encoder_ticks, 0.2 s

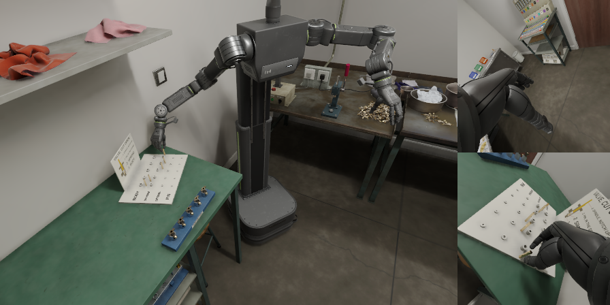R joints -52 4 72 78 89 -48 -64, -86 -580 54, 0 0 -100, 76 -64 0, 8, tips 12 25 105, 13 54 106, 6 36 62, -9 34 55, -18 33 50. L joints 80 60 -87 118 50 -69 64, 523 221 316, 0 0 -100, -100 0 0, 81, tips 13 10 103, 18 -89 104, 3 -90 105, -11 -90 102, -24 -88 86. Torso joints 930. Base. Camera 1047 -675 880, -71 30 -64, 44 90 -6
1459,2090,2866,2930,3057,1497,1315,8,12,25,105,13,54,106,6,36,62,-9,34,55,-18,33,50,2957,2736,1058,3387,2618,1267,2781,81,13,10,103,18,-89,104,3,-90,105,-11,-90,102,-24,-88,86,930,0,0,2048

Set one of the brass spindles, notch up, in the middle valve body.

1474,2096,2862,2903,3058,1503,1293,0,12,31,105,13,48,106,6,36,62,-9,34,55,-18,33,50,2957,2736,1058,3387,2618,1267,2781,81,13,10,103,18,-89,104,3,-90,105,-11,-90,102,-24,-88,86,930,0,0,2048
